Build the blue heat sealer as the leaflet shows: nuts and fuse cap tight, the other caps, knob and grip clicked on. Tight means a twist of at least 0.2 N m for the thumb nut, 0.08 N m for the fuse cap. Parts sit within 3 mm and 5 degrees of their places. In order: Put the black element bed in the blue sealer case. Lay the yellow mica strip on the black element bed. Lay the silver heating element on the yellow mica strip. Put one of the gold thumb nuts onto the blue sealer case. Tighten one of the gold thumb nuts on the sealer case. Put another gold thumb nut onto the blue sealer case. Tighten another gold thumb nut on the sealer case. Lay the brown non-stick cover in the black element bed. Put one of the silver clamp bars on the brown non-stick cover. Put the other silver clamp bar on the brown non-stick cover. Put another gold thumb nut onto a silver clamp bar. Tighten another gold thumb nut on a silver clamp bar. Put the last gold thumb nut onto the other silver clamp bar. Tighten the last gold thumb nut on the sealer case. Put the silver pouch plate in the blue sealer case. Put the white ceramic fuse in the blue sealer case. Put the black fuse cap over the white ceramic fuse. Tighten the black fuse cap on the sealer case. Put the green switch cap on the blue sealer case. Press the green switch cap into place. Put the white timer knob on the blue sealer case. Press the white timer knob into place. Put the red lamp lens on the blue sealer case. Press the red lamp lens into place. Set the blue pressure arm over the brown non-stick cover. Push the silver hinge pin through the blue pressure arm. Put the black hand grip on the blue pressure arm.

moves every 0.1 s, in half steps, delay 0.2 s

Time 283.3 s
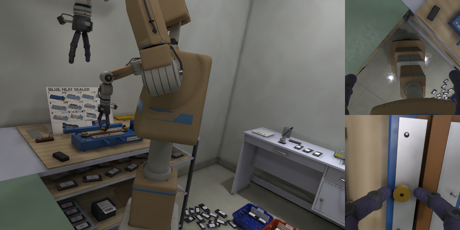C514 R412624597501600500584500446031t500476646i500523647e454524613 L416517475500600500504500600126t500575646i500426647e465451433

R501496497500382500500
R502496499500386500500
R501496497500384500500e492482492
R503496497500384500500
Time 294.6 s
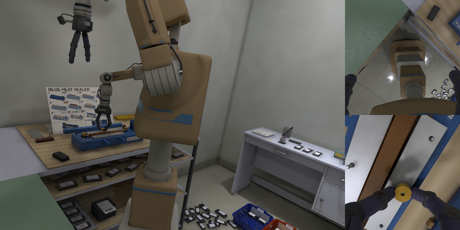C514 R412625597501600500416501555017t500483646i500517646e457534613 L416517475500600500504500600126t500575646i500426647e465451433

R503498497500526500500
hold
hold
R503496497501496502500t500514494i500479491
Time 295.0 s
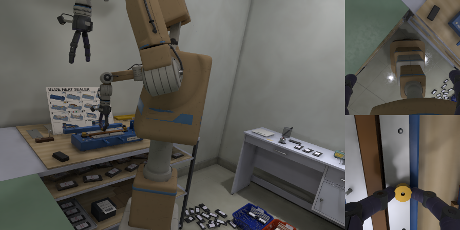C514 R412625597501600500437501578017t500483646i500517646e457536613 L416517475500600500504500600126t500575646i500426647e465451433

R503494497501486502500t500505499i500492498
R503492497500448500500t500499500i500501500
R503492497500408500500t500497500i500503500
R502494495500390500500t500495499i500504499e493486499
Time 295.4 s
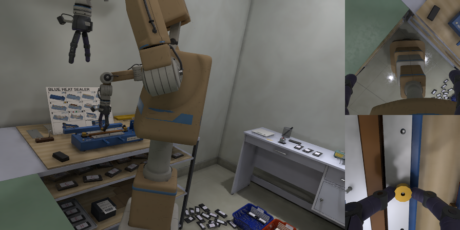C514 R412625597500600500425500566020t500482646i500519647e457535614 L416517475500600500504500600126t500575646i500426647e465451433

R503496497500384500500t500496500
R501496497500384500500
R502496499500384500500t500498500i500501500
R502496499500384500500e493484499
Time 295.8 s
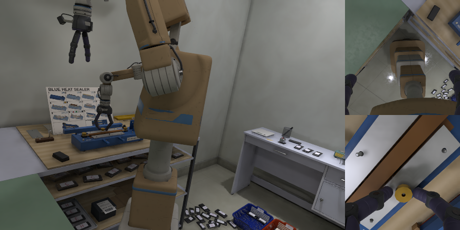C514 R412624597500600500401500490028t500478646i500522646e457533614 L416517475500600500504500600126t500575646i500426647e465451433

R504496498500384500500
R503496497500386500500
R503496497500384500500
R504496498500382500500i500501501
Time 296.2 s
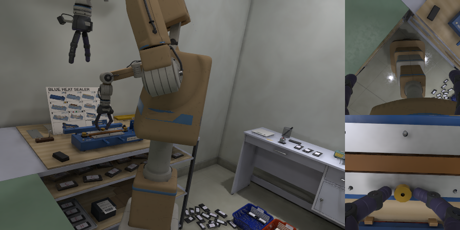C514 R412624597500600500442500419029t500477646i500523646e456530614 L416517475500600500504500600126t500575646i500426647e465451434

R502496499500384500500
R502496499500386500500e491486495
R502496499500386500500
R504496498500386500500
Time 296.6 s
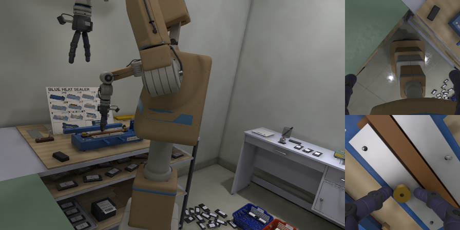C514 R412624597500600500524500403031t500477646i500524647e455527614 L416517475500600500504500600126t500575646i500426647e465451433

R503496497500384500500
R503496497500384500500
R501496497500386500500e488482492
R502498499500384500500
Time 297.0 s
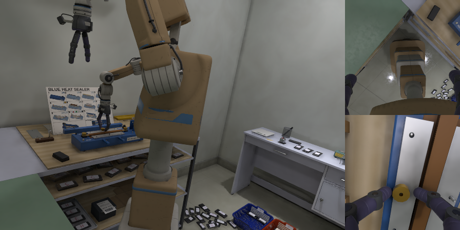C514 R412624597500600500588500453030t500477646i500523647e454525613 L416517475500600500504500600126t500575646i500426647e464451433

R501496497500384500500
R502496499500386500500
R501496497498382501500
R501496497498386501500
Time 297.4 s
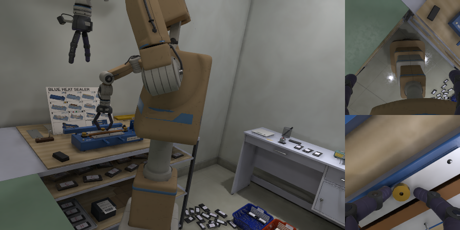C514 R412624597501600500593499536030t500477645i500523647e452521612 L416517475500600500504500600126t500575646i500426647e464451433

R501496497501386502500
R503496497501384502500
R503496497500394500500
R504496498500430500500
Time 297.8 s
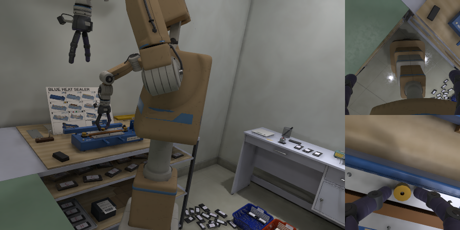C514 R411624597500600500535500594030t500477645i500523647e451519612 L416517475500600500504500600126t500575646i500426647e464451433

R502496499500474500500
hold
hold
hold
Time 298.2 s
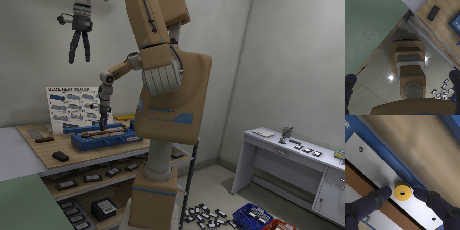C514 R412624597500600500504500600030t500477645i500523647e450518611 L416517475500600500504500600126t500575646i500426647e464451433

hold
R503498497t500504501i500494500
R501498497500502500500
R501500497500504500500t500504500i500494499
R503500497500506500500t500506500i500494500
R503498497500508500500t500501500i500498500
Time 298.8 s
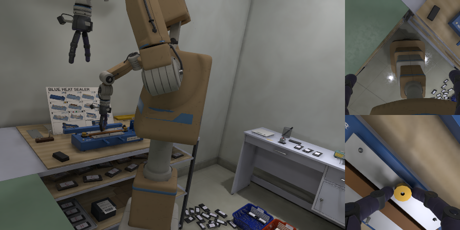C514 R411625597500600500506500600023t500480646i500519647e450518611 L416517475500600500504500600126t500575646i500426647e464451433

R504498498500518500500t500510496i500484494
R504500498500554500500t500519491i500470485
R504498498501594502500t500526486i500461477
R504496498501614502500t500525487i500463478
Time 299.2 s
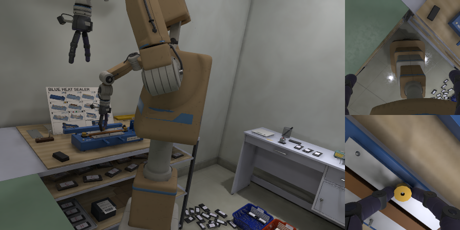C514 R411625597501600500526500597018t500483646i500517646e451519611 L416517475500600500504500600126t500575646i500426647e464451433

R504496498500616500500i500463479
R504496498500616500500
R504496498500616500500
R504496498500618500500
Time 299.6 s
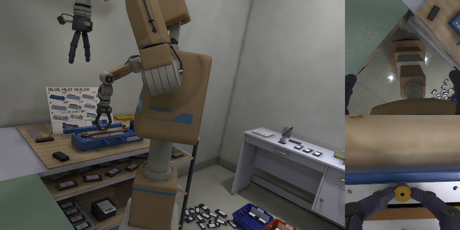C514 R412625597500600500589500545017t500483645i500516646e453523613 L416517475500600500504500600126t500575646i500426647e464451433

R504496498500620500500
R505496498502620499500
R505496498502616499500
R505496498500616500500e500508500
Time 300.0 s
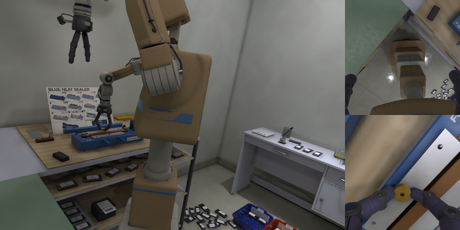C514 R412625597500600500592500460017t500483645i500516646e454526613 L416517475500600500504500600126t500575646i500426647e464451433

R505496498500616500500
R505496498500616500500
R505496498500618500500
R505496496500616500500
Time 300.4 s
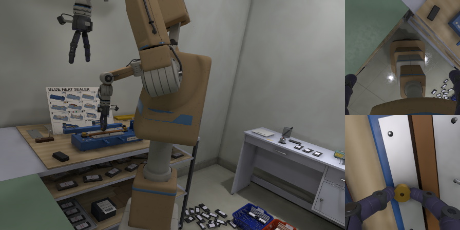C514 R412625597500600500530500405017t500483645i500516646e455529614 L416516475500600500504500600126t500575646i500426647e465451434

R505496496500616500500
R505496496500616500500
R505496496500612500500
R505496496499570498500
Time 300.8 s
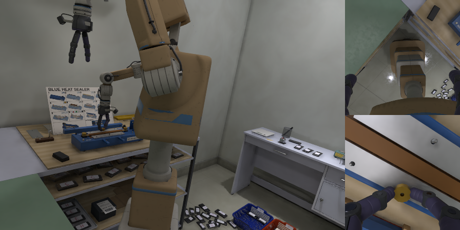C514 R411625597500600500447500415017t500483645i500516646e456532614 L416517475500600500504500600126t500575646i500426647e465451433

hold
R505496496500504500500
hold
hold
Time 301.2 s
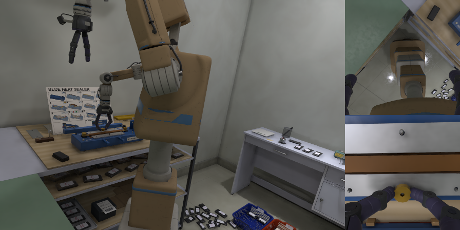C514 R411625597500600500423500436017t500483645i500516646e457533614 L416517475500600500504500600126t500575646i500426647e465451433

R503496497500520500500e494494496
R503496497500542500500
R501496497500552500500
R501496497500550500500
